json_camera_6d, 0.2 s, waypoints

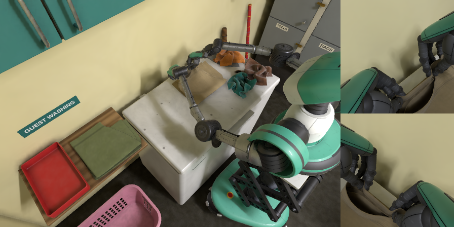R 132 -279 1351, -16 69 71, -83 -48 28, 0, tips 14 48 121, 23 55 126, 3 58 126, -12 57 120, -28 51 110. L 57 -221 1314, 23 38 90, 48 76 -44, 0, tips 16 -49 121, 25 -56 126, 5 -56 126, -12 -54 120, -28 -51 109. Base. Camera 1906, -4 -56 -83
{"right": {"position": [0.132, -0.279, 1.351], "rotation": [-0.534, 0.543, -0.648, -0.831, -0.480, 0.282], "gripper": 0.000, "thumb": [0.014, 0.048, 0.121], "index": [0.023, 0.055, 0.126], "middle": [0.003, 0.058, 0.126], "ring": [-0.012, 0.057, 0.120], "little": [-0.028, 0.051, 0.110]}, "left": {"position": [0.057, -0.221, 1.314], "rotation": [0.845, -0.534, 0.005, 0.480, 0.756, -0.445], "gripper": 0.000, "thumb": [0.016, -0.049, 0.121], "index": [0.025, -0.056, 0.126], "middle": [0.005, -0.056, 0.126], "ring": [-0.012, -0.054, 0.120], "little": [-0.028, -0.051, 0.109]}, "base": [0.000, 0.000, 0.000]}

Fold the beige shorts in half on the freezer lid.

{"right": {"position": [0.122, -0.281, 1.371], "rotation": [-0.540, 0.540, -0.645, -0.820, -0.510, 0.259], "gripper": 0.000, "thumb": [0.019, 0.072, 0.108], "index": [0.019, 0.033, 0.116], "middle": [0.005, 0.047, 0.121], "ring": [-0.012, 0.057, 0.120], "little": [-0.028, 0.051, 0.110]}, "left": {"position": [0.046, -0.222, 1.335], "rotation": [0.842, -0.539, 0.009, 0.495, 0.766, -0.409], "gripper": 0.000, "thumb": [0.019, -0.071, 0.108], "index": [0.020, -0.036, 0.117], "middle": [0.005, -0.046, 0.120], "ring": [-0.012, -0.054, 0.120], "little": [-0.028, -0.051, 0.109]}, "base": [0.000, 0.000, 0.000]}
